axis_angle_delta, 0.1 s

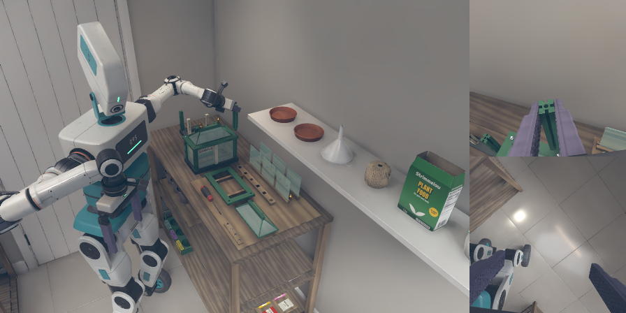R 320 -349 342, 0 0 -100, 0 -100 0, 128. L 357 603 311, 23 79 -57, 96 -28 0, 20. Base. Camera 888 -999 1159, -26 79 -56, 95 32 0

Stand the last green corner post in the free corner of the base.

right position: 0.0 0.0 0.0
left position: -4.0 4.5 0.5; rotation: -0.01 0.00 1.00 8.8; gripper: 0.0
base: 0.0 0.0 0.0
